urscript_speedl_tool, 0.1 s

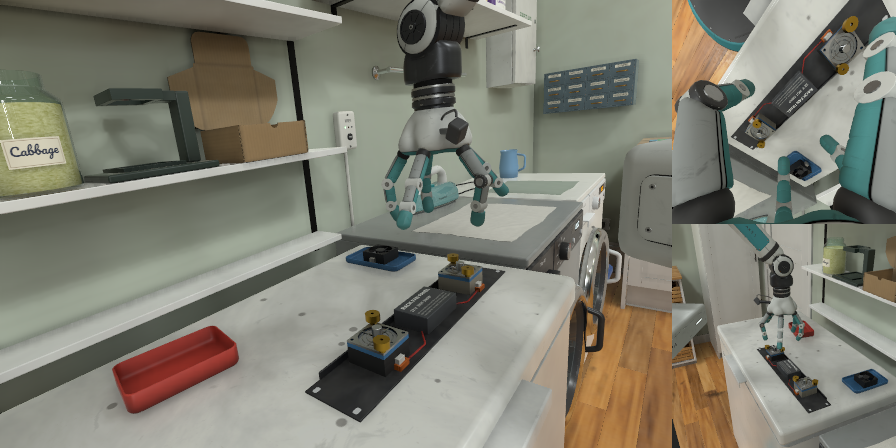R 140 133 550, 0 100 0, -60 0 80, 104, tips 0 -64 147, 113 -37 129, 34 47 147, -34 47 147, -113 -37 129. Base. Camera 313, -3 24 97, 99 11 0

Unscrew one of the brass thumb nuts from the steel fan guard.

speedl(in_tool([-0.037, 0.017, 0.029, -0.03, -0.02, 1.33]), a=5)
rq_move(116)
set_thumb([0.000, 0.025, 0.000])
set_index([0.000, 0.000, 0.000])
set_middle([-0.021, -0.027, 0.000])
set_ring([0.021, -0.027, 0.000])
set_little([0.000, 0.000, 0.000])
set_base([0.000, 0.000, 0.00])
